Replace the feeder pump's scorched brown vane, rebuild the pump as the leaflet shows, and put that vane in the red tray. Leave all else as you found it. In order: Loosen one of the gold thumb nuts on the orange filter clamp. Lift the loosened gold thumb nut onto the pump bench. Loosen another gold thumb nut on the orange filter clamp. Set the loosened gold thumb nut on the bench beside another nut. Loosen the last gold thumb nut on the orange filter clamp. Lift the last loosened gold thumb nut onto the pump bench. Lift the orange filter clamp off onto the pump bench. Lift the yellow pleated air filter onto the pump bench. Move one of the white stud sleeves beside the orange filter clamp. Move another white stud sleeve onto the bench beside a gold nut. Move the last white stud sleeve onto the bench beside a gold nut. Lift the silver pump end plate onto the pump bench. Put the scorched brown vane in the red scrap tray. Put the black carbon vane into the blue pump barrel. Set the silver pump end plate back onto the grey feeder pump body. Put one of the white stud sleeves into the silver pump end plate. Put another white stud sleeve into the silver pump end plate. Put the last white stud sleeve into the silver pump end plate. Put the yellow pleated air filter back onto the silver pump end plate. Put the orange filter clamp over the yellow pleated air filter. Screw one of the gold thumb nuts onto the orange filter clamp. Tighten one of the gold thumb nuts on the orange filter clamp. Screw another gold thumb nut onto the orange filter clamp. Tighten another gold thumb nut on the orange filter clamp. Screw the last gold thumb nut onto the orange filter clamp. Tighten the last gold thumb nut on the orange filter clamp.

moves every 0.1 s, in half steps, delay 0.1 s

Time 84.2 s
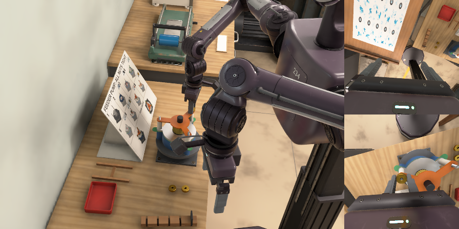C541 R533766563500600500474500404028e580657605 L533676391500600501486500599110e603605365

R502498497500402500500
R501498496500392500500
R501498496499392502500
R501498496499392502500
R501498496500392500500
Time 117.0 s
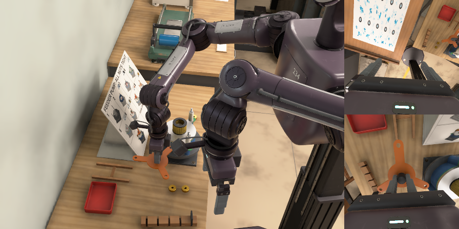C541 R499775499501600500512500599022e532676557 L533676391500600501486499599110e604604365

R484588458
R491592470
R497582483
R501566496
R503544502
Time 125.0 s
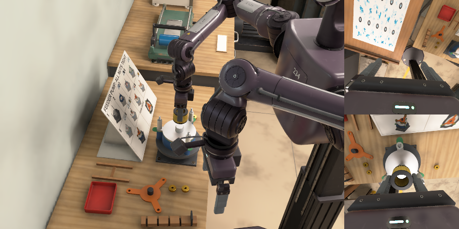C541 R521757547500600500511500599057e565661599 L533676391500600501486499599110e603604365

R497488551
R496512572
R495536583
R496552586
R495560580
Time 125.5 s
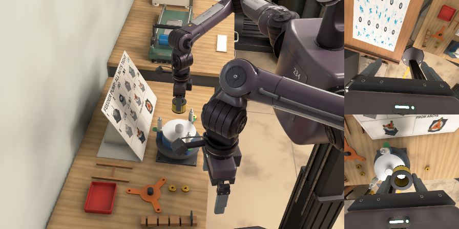C541 R519758563500600500511500599057e573659603 L533676391500600501486499599110e603604365

R496566574
R495570569
R497574563e478514490
R498578557
R495582547
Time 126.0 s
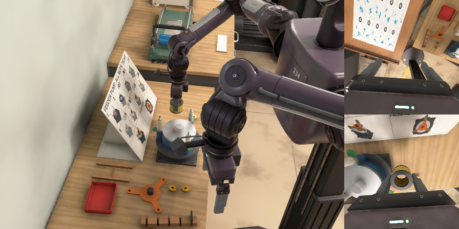C541 R518778583501600500511500599057e573661603 L533676391500600501486499599110e603604365

R500588536
R501576520
R502560508
R502540501
R504522498
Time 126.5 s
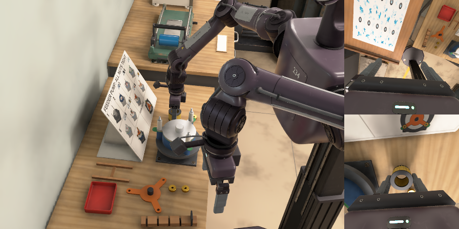C541 R517799592500600500511500599057e564672597 L533676391500600500486500599110e603604365

hold
R503500499
hold
hold
R501500498500500500514
R501500498500500500511
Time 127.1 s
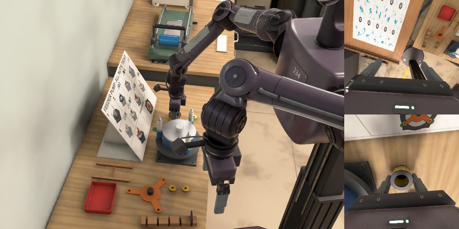C541 R517802592500600500511500599057e563674595 L533676391500600501486499599110e603604365

hold
hold
hold
hold
R503494499
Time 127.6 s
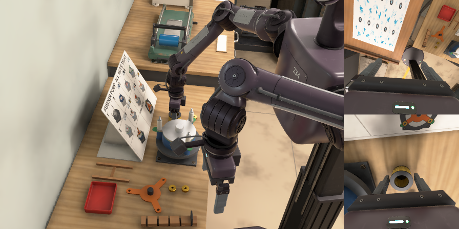C541 R517803592500600500511500599068e563674595 L533676391500600501486500599110e603604365

R503478499
R501460498
R501434496
R498414489
R494406477
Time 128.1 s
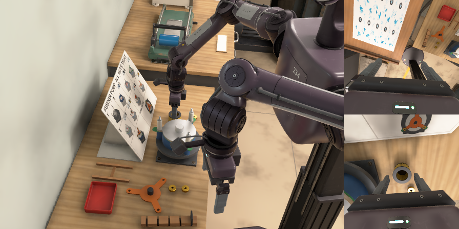C541 R517792592500600500511500599068e567669599 L533676391500600500486500599110e603604365

R488406463
R483412450
R479420438
R477430427
R473440422
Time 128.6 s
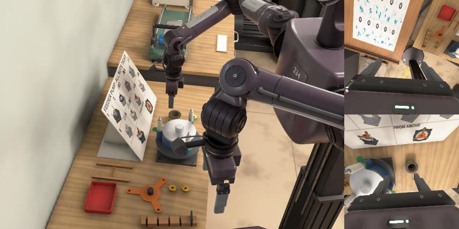C541 R512768579500600500511500599068e572660602 L533676391500600501486500599110e603604365

R470450415e454500479
R469460412
R469476412
R472492416
R480512439
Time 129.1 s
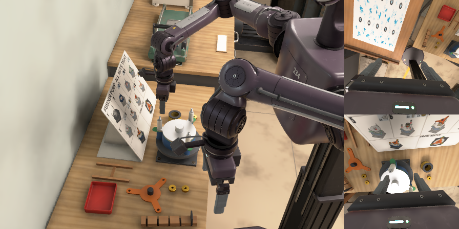C541 R503758556500600500511500599068e560661597 L533676391500600501486500599110e603604365

R490532465
R497554486
R501564498
R503552499
R503534499
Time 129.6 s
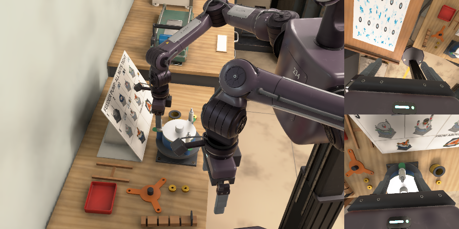C541 R500770549501600500511500599068e552667590 L533676391500600501486499599110e603604365

R502516501
hold
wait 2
R503498499500500500460
R501498498500500500460
R501498498500500500460
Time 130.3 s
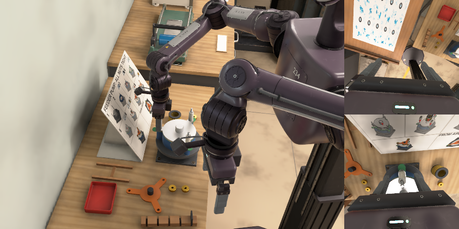C541 R500773549500600500511500599068e552669589 L533676391500600501486499599110e603604365

hold
R503498499501500503460
R503498499501500503460
R503498502500500500466
hold
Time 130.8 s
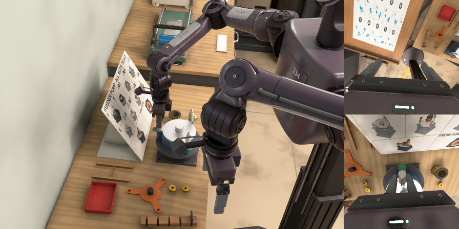C541 R500773549500600500511500599019e552669589 L533676391500600501486499599110e603604365

hold
hold
R502498497
R502488497
R502476497500502500500
R502458497
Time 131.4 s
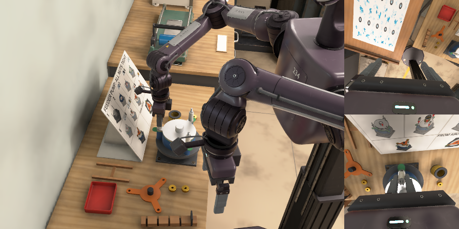C541 R500772549500600500511500599019e552668589 L533676391500600501486500599110e603604365

R502442497
R502438497
R502440497e501478506
R502456497e499478504
R501474498e499488502
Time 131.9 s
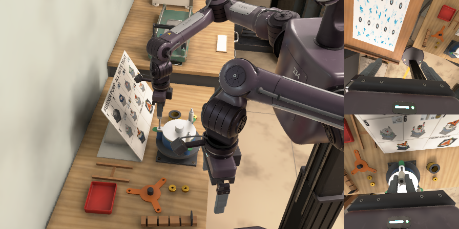C541 R500758549500600501512499599019e554663592 L533676391500600501486500599110e603604365

R502488501
R503496499500500500500
hold
hold
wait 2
R500486486
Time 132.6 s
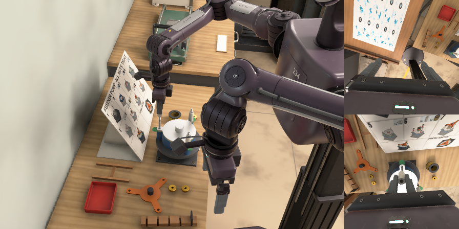C541 R500755549500600500511500599019e554662593 L533676391500600501486499599110e603604365

R495478468
R489486437
R485502411e441506444
R485526404e436506434
R484546408
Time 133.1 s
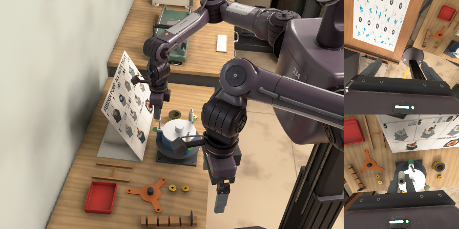C541 R498753536500600500512500599019e547662586 L533676391500600500486500599110e603604365

R487564419
R489578430
R493588445
R496596459
R497602472
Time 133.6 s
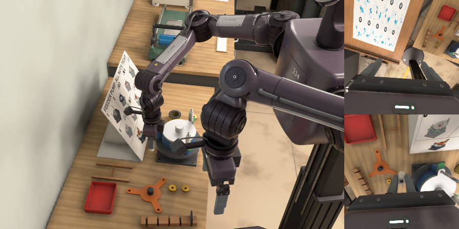C541 R493773514500600500512500599019e535672567 L533676391500600501486499599110e604604365

R498602482
R499590490
R501572498
R502548504
R503528502
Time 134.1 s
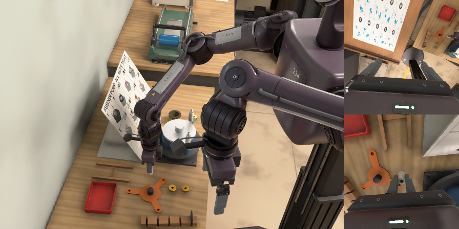C541 R492799509500600500512500599019e534685553 L533676391500600501486499599110e604604365

R503512502
R503502502
hold
hold
R502500501500500500517
hold
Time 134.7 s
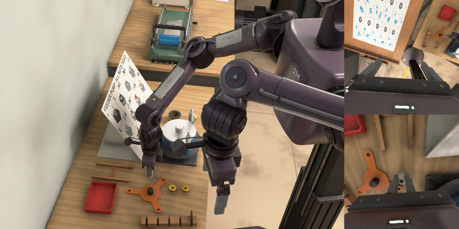C541 R493802509500600500511500599019e535687551 L533676391500600501486499599110e603604365

hold
hold
R503498502
hold
R502494501
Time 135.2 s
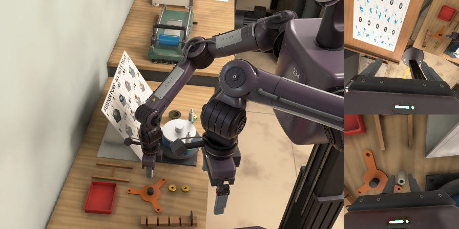C541 R493803509500600500511500599036e535687551 L533676391500600501486499599110e603604365

R502478501
R503456502
R508430506
R516410508
R531404515
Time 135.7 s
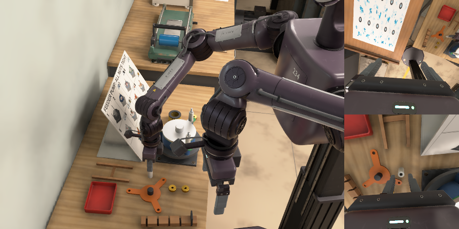C541 R493791510499600500511500599036e534683557 L533676391500600501486499599110e604604365

R547406524
R558414531
R568422535
R576432538
R581440541
